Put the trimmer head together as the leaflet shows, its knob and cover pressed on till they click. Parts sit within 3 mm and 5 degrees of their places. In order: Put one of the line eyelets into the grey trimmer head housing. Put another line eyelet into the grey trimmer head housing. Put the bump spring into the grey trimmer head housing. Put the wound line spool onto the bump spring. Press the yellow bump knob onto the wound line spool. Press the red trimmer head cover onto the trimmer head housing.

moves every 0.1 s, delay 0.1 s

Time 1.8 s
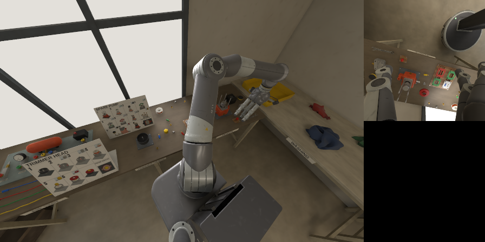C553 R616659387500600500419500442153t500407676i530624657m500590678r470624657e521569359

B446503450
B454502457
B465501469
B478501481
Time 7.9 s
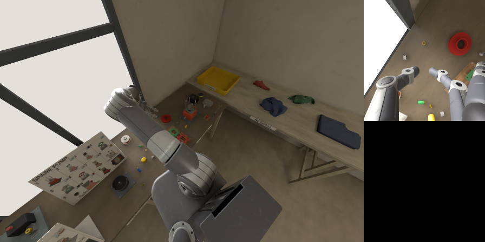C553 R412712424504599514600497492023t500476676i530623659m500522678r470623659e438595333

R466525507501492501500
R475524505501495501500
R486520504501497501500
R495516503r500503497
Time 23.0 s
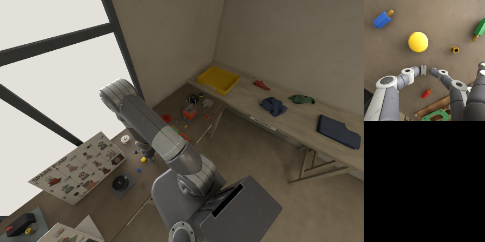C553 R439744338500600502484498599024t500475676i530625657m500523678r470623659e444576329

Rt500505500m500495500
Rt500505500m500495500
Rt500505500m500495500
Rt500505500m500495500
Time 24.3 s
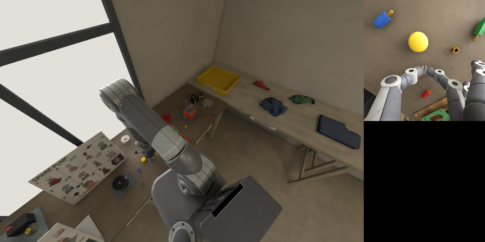C553 R439744338500600503484498599007t500484675i530613666m500514678r470612667e444576329

R500498500i500492505
R499490498i500492505r500495503
R496480496500498501500i500492504r500494503
R491472489500490501500
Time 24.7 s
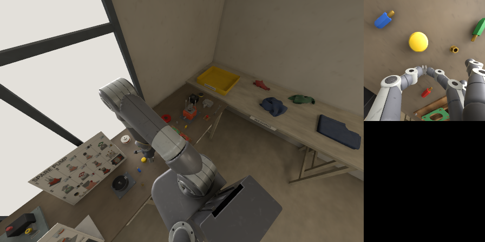C553 R439742338500600502484498599007t500484676i530603673m500514678r470605672e445574328

R485469483500481500500
R480471478501475499500i500496501r500496502
R479475475501472499500
R479479475500471500500
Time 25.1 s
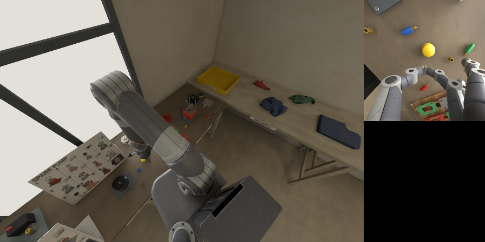C553 R432729331499600503460497591007t500484676i530597675m500514678r470599674e448563319

R479482477499471500500
R479484477500471500500
R479486477500471500500
R480487477500471500500
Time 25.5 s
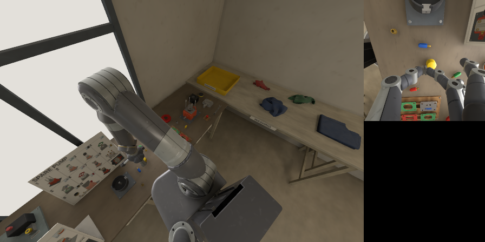C553 R423721321497600503424496565007t500484676i530594676m500514678r470597676e449556311

R480487478500471500500
R481488478500471500500
R480488478499472500500e506497505
R480489477499472501500e505499508
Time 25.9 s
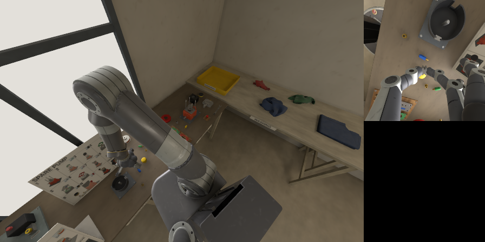C553 R414715311496600502403496525007t500484676i530594676m500514678r470597676e451553308

R479491478500471501500
R479493476500471500500
R477495474499472500500
R476498473499472500500
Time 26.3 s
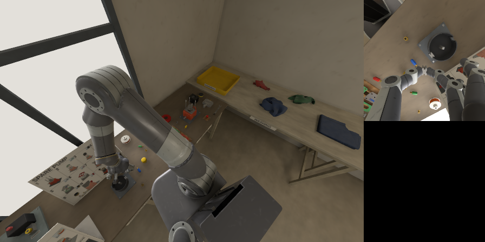C553 R405711301496600500402496481007t500484676i530594676m500514678r470597676e451554310

R475501473500471501500
R473507471500471501500
R472513470499473500500
R476518474499479500500
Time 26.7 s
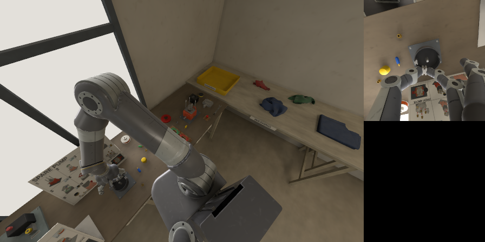C553 R393712289496600498420495441007t500484676i530594676m500514678r470597676e446559311

R482521481500487501500
R490520488500493501500
R496516494
R499508500
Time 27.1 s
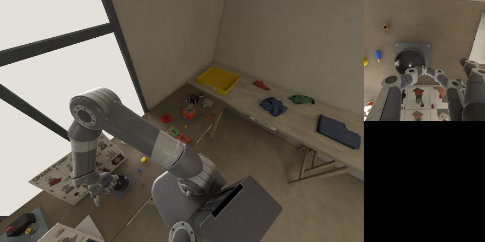C553 R385720280497600496435495424007t500484676i530594676m500514678r470597676e437570309

R500502501
hold
hold
R501501500
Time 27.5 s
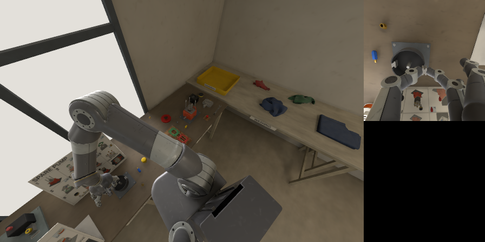C553 R385722279497600496435495424007t500484676i530594676m500514678r470597676e435571308

R501503500500501500500
R501505499500502500500
R500505499
R500505500
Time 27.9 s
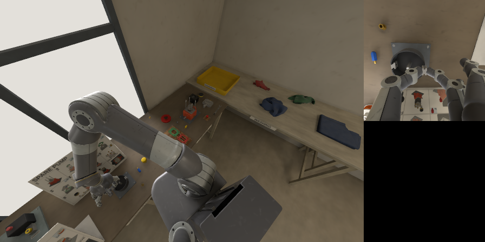C553 R385724279497600496434495425007t500484676i530594676m500514678r470597676e435572308

R500505501
R500505501
R500505500
R501505500
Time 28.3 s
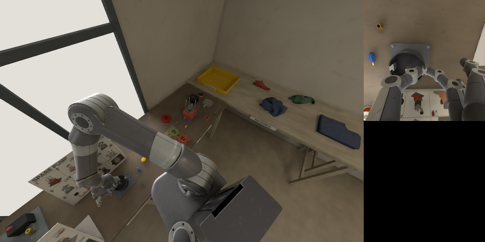C553 R385726279497600496434495425007t500484676i530594676m500514678r470597676e434573307

R501505500
R500505500
R500505500
hold
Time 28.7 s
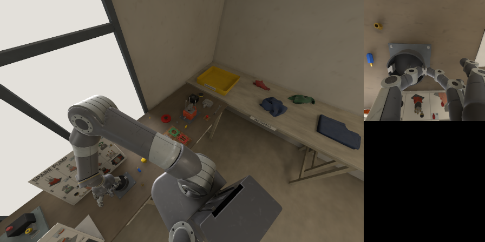C553 R385728279497600496434495425007t500484676i530594676m500514678r470597676e433575307

R501501500
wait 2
Rt500508497m500487495r500499500
Rt500503499m500496498
Rt500499500m500501500r500501500
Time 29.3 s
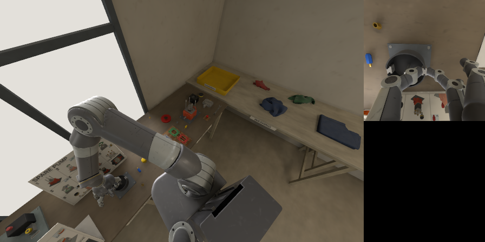C553 R385729279497600496434495425007t500484676i530594676m500514678r470596676e432576307

Rt500498500m500502500r500501500
Rt500496500m500502500
Rt500496500m500503500
R500500500i500504498r500503498
Ri500514493r500515491
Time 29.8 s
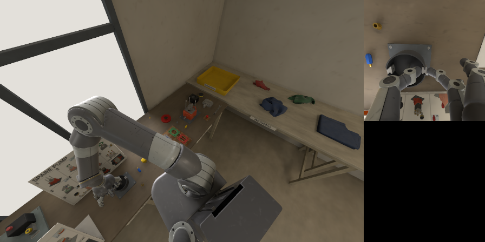C553 R385729279497600496434495425015t500480676i530594676m500518678r470597676e432576307

R500498500i500517491r500517490
R500489500i500514492r500515490
R500479500i500512492r500511492
R500474500i500511493r500510493
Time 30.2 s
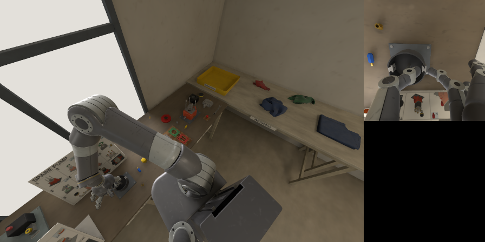C553 R386727279497600496434495425017t500479676i530610668m500519679r470613666e433574307

R500476500i500509493r500508494
R500486500i500507495r500505496
Ri500504496r500502498
Rr500501499
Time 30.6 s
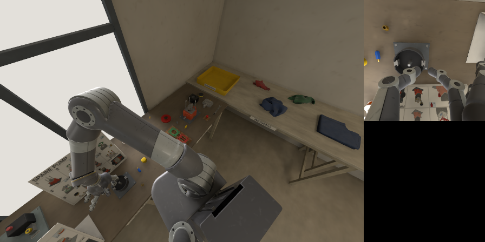C553 R385718279496600496434495425017t500479676i530623659m500519679r470623658e437568308

hold
R501498501t500496500i500501499m500504500r500501499
R503491504t500493500m500507500
R506483508
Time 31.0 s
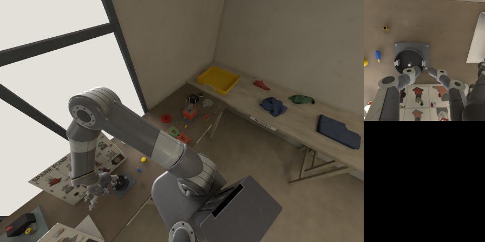C553 R386717279497600496434495425021t500477676i530624657m500521679r470624657e438568308

R512480518500504500500
R520481529500509500500
R527486540500513500500
R532490547500516500500
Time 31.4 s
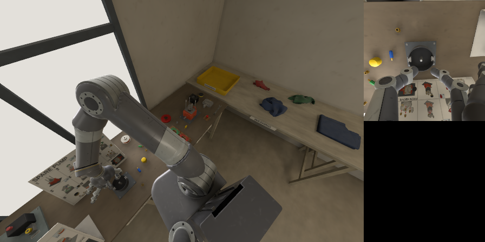C553 R392709289496600497428495431031t500472676i530624657m500526679r470625657e446560312

R534495551499519500500
R535498552499521499500
R535500552500522499500e526492519
R535502551500523499500e524494518
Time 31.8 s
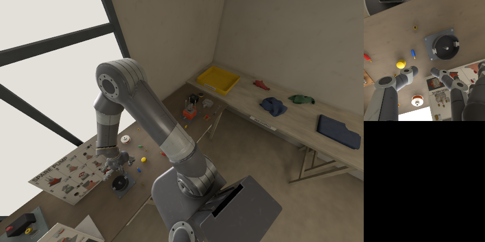C553 R407707311495600497411494456031t500472676i530624657m500526679r470625657e458553320

R535503552500524500500e523496517
R535504552501524500500e521498516
R535505552501525499500e520499516
R534505551500526500500
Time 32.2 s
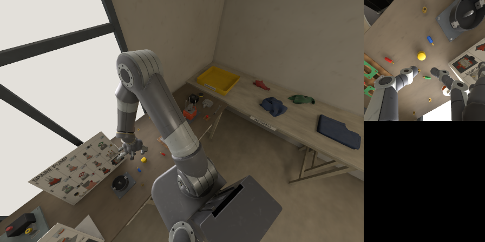C553 R423709334494600499401494491031t500472676i530624657m500526679r470625657e469551328

R534505552500526500500
R535506552500526499500
R535506551500526499500
R535506551501527500500
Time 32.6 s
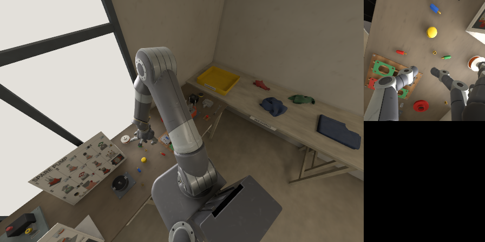C553 R438711357495600501405495531031t500472676i530624657m500526679r470625657e479553336

R535505552501526500500
R535504552501525500500
R536504552500525500500
R535503551500524500500
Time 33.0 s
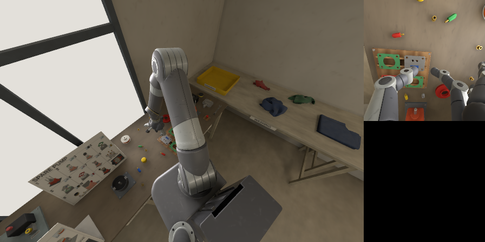C553 R454713380496600503425495566031t500472676i530624657m500526679r470625657e488556344

R536503551501523500500
R535503551501522500500
R535506550501521500500
R535509550500520499500
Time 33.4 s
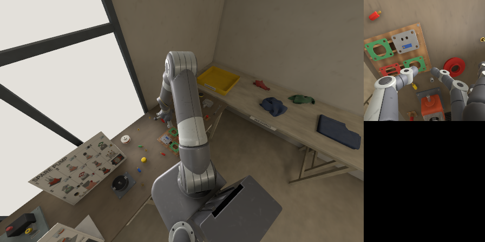C553 R470715402497600504452495588031t500472676i530624657m500526679r470625657e498562352

R533512547500517500500
R530516543501514500500
R524520533501510500500
R515522523501506500500
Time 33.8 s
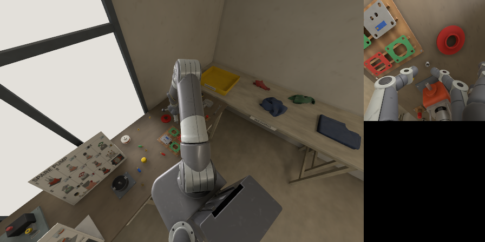C553 R484721422498600504475496597031t500472676i530624657m500526679r470625657e504573360

R508520513
R503516505501501500500
R501509501
hold
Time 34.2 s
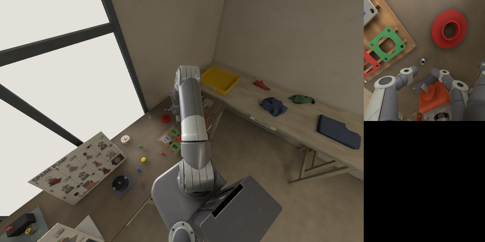C553 R487729427498600504480496598031t500472676i530624657m500526679r470625657e505582365

hold
hold
R499509498e501505502
R498518497e499512505
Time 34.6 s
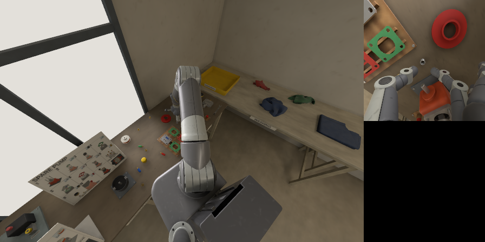C553 R487730427498600505479495598031t500472676i530624657m500526679r470625657e505583365

R499525498e497518507
R500526501e497520507
R500522500e498517506
R500514500e499511504
